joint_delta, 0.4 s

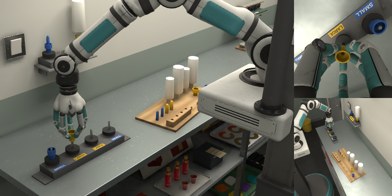R joints -40 54 78 3 49 38, 532 411 111, -6 0 -100, 100 1 -6, 25, tips 0 -21 146, 19 -6 146, 12 16 146, -12 17 146, -20 -7 146. Torso joints 820. Base. Camera -490 1265 865, 57 -70 -42, -76 -64 4

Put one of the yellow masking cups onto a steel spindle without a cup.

R500510499501490500485t500518490i471506481m483477481r517478482l527511481
